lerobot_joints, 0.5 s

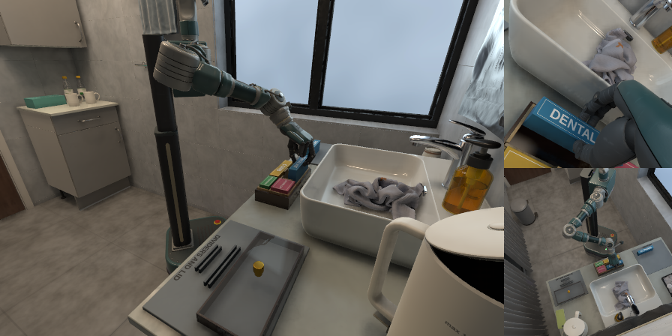R joints 91 107 -115 123 35 -59 82, 355 -495 100, 1 -2 -100, 70 -71 3, 23, tips 15 27 124, 23 66 126, 7 66 125, -10 38 59, -21 40 53. Torso joints 716. Base. Camera -28 -1190 426, 26 87 -42, 96 -28 0
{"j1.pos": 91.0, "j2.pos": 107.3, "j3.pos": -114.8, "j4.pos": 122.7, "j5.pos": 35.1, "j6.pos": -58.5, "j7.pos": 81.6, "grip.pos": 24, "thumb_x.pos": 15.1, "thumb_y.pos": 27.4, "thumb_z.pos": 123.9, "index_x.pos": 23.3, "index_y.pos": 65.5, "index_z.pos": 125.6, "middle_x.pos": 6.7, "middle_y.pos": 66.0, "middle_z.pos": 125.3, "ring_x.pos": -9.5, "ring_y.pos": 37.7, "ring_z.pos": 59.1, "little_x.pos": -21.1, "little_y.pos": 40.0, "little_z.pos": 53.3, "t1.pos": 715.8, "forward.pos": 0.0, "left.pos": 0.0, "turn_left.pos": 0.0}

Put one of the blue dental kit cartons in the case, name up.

{"j1.pos": 90.2, "j2.pos": 105.9, "j3.pos": -117.1, "j4.pos": 121.2, "j5.pos": 32.6, "j6.pos": -56.6, "j7.pos": 84.3, "grip.pos": 9, "thumb_x.pos": 15.9, "thumb_y.pos": 36.8, "thumb_z.pos": 121.6, "index_x.pos": 22.5, "index_y.pos": 59.9, "index_z.pos": 124.3, "middle_x.pos": 6.5, "middle_y.pos": 61.5, "middle_z.pos": 123.9, "ring_x.pos": -9.6, "ring_y.pos": 37.7, "ring_z.pos": 58.9, "little_x.pos": -20.7, "little_y.pos": 40.1, "little_z.pos": 53.3, "t1.pos": 715.8, "forward.pos": 0.0, "left.pos": -0.2, "turn_left.pos": 0.0}
